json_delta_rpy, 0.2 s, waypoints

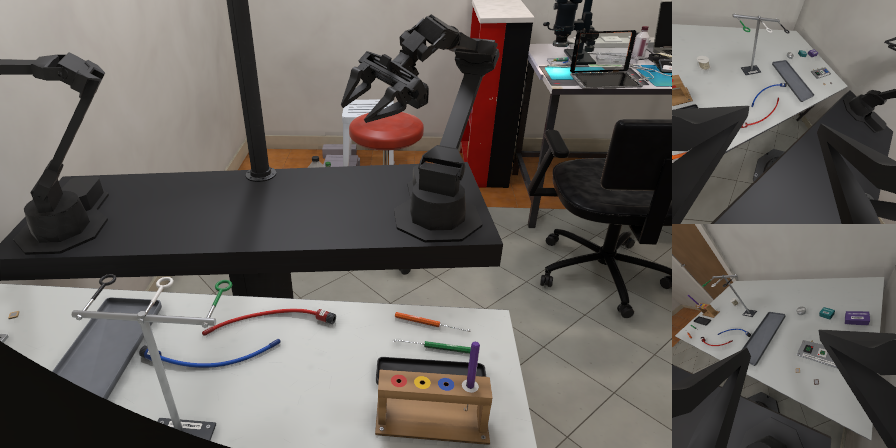R 243 -545 363, 76 43 -49, 46 -88 -6, 66. L 233 281 388, 44 -70 -56, -78 -61 15, 66. Camera 1178 268 748, -84 -4 -54, -1 100 -5

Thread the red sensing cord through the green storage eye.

{"right": {"position": {"x": 4.1, "y": -4.3, "z": 5.3}, "rotation": {"roll": 3.0, "pitch": -2.0, "yaw": -3.0}}, "left": {"rotation": {"roll": 0.1, "pitch": -0.1, "yaw": 0.0}}}
